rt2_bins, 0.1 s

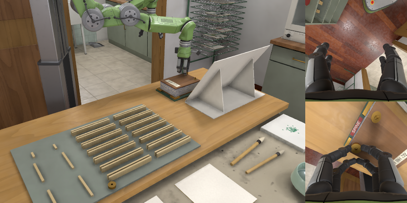R 600 -87 83, 0 0 -100, -37 -93 0, 20, tips 18 -17 146, 18 18 146, -18 6 142, -18 -6 142. L 438 355 168, 0 -1 -100, -94 33 0, 126, tips 19 74 147, 18 -74 147, -18 -74 147, -18 74 147. Base. Camera 352 -1446 651, 5 87 -49, 100 -5 2

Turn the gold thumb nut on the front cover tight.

0 128 128 128 128 128 128 212 128 127 128 128 128 128 128 129 128 128 127 128 128 128 128 128 128 128 0 128 128 128 128 128 128 128 128 128 128 128 128 128 128 128
